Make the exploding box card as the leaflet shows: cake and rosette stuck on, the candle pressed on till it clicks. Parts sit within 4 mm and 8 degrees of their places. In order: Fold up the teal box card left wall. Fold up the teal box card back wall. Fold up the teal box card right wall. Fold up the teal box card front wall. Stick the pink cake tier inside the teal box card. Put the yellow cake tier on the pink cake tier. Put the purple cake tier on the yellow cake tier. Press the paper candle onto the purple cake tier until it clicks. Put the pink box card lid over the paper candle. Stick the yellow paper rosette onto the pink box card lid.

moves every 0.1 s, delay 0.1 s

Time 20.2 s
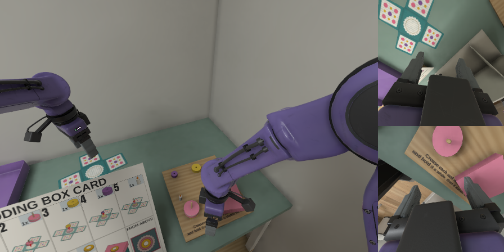C537 R520644318500600500526500597094e547519281 L415605353506600507583499445070e415526268

L467546535506489498500
L467547535507489498500
L468548534507489498500
L472550530507489498500
L477551524506489498500
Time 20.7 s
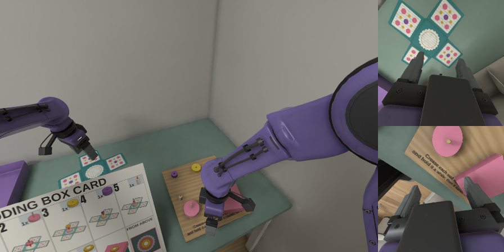C537 R520644318500600500525500597094e547519281 L398629370508598518592499462070e409549283

L486544515505491499500
L493533508504494499500
L499518503503497500500
hold
hold
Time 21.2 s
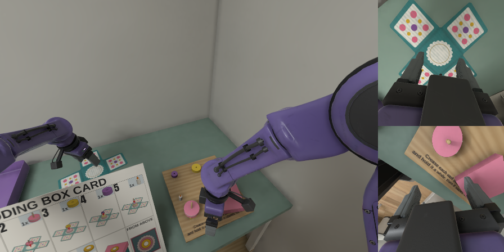C537 R520644318500600500525500597094e547519281 L393645375508597524596499472070e408559287

hold
hold
L500513501
L500526502
L500534502
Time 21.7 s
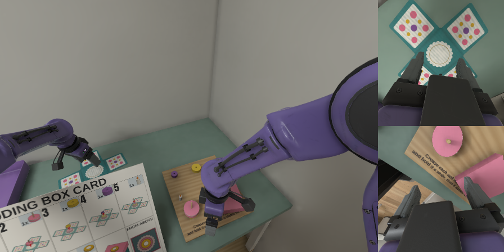C537 R520644318500600500526500597094e547519282 L393647376507597525596500472070e408562288

L499532502
L499525501
L500517500
hold
L503503500
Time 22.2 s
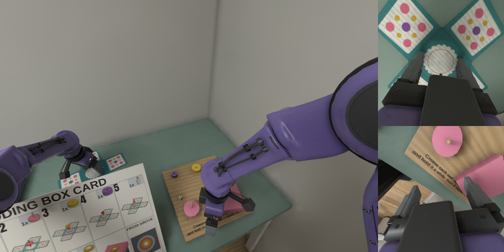C537 R520644318500600500526500597094e547519281 L393659376507597525596500472070e408569289

L514503500
L527503500
L539503500
L546503500
L548503500
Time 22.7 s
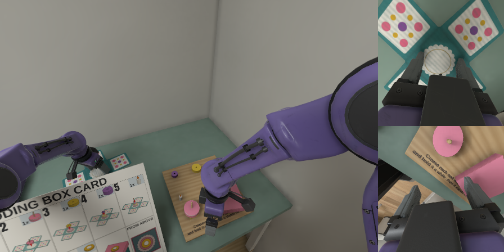C537 R520644318500600500525500597094e547519282 L403659377507597525596500472070e413565291

L548503499
L547503498
L548503498
L548504497
L547503496
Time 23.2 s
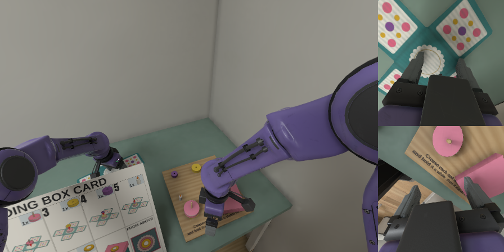C537 R520644318500600500526500597094e547519282 L425659376507597525596500472070e424559293

L542503497
L536504497
L522503498
hold
hold
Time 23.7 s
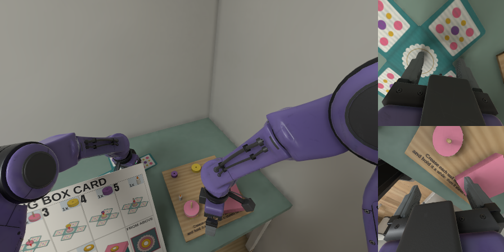C537 R520644318500600500525500597094e547519282 L440659375507597525596500472070e432557293

L501503501
hold
L501501501
L501492501
L500482501
L499474501
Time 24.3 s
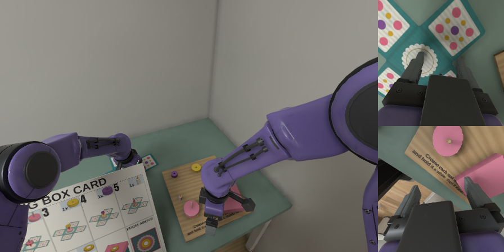C537 R520644318500600500525500597094e547519281 L441658374507597524596500472070e432555292

L499474500
L500483500
hold
hold
hold
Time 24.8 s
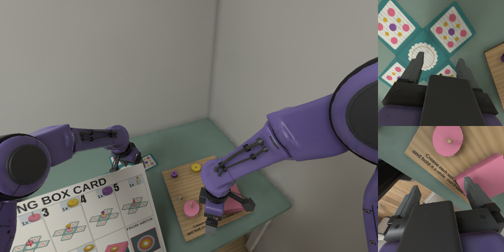C537 R520644318500600500526500597094e547519281 L441650374507597525596500472070e432550291

hold
R492490503501499502460 L491491495499505501464
R482482509501497505460 L480484490496511502500
R463480518502495510460 L461484482494518503500
R447486525502493514473 L446491475492523504500
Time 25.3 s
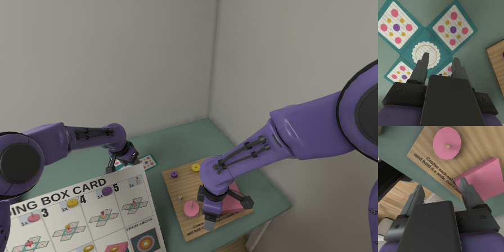C537 R515640320496600501523500597054e550518281 L436646372508597521593501464034e426548289

R436493530503492515500 L435498471491525505500
R433497532503492515500 L432501470491525505500
R433499532502493514500 L433502470491526506500
R434499532502493514500 L436503471492526507500
R434499532502493515500 L449508477494521507500
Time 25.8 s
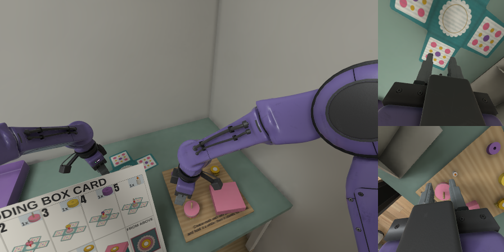C537 R490637332476597502512501599034e549526291 L410645360506600507574500433034e412548284

R433499532502493515500 L465513484496515505500
R434500532501493515500 L482511492497508503500
R435504531501493515500
R440515527501492517500
R448527522500492517500
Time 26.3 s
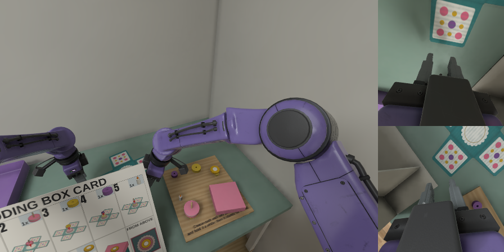C537 R459637347455589500501501600034e542545305 L395649353500600500558500418034e406550282

R466533515500494514500
R483531508500496510500
R495520502501498506500
hold
hold
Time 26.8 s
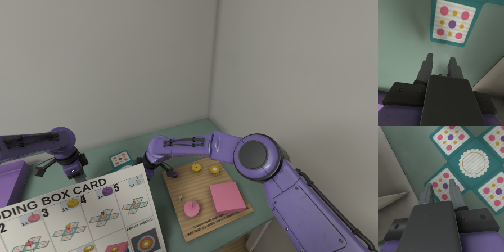C537 R444649353440580494491501600034e538569311 L395649353500600500558500418034e406550282

hold
hold
R500512502 L501511500
R500522503 L502521500
R500526502 L502528501
